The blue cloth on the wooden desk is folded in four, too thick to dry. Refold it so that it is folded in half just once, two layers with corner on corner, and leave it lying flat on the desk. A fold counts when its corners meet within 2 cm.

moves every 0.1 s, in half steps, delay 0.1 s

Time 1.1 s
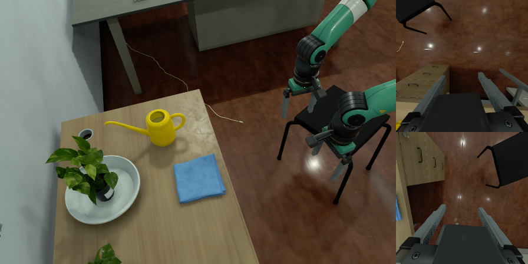C552 R560699414499600497598501521080e599596438 L570699363496600502537503407080e615594355

hold
B502495500
B508484500
B515469500
B521457500
B522452501
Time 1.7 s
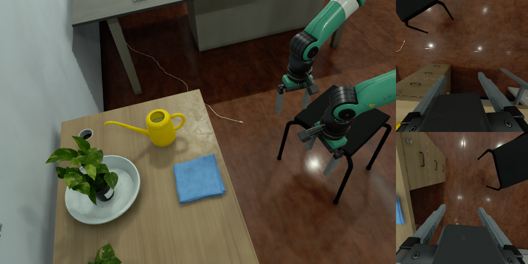C552 R555699421499600497598502521080e595596443 L564699369495600502537503407080e611595360

B521456501
B516467500
B508483500
hold
hold
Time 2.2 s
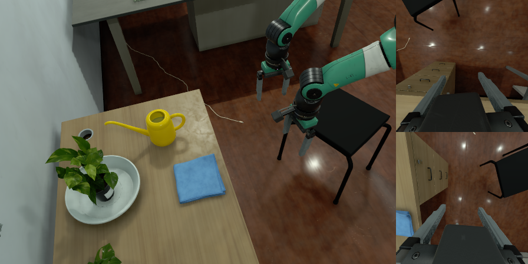C552 R543699436499600497598502521080e582596459 L552699385495600502537503407080e598594376

hold
hold
hold
R493496496499492501500 L489496500500490503500
R484492494496484504496 L476490502500478506497
R470484489492474509500 L459482506502460510500
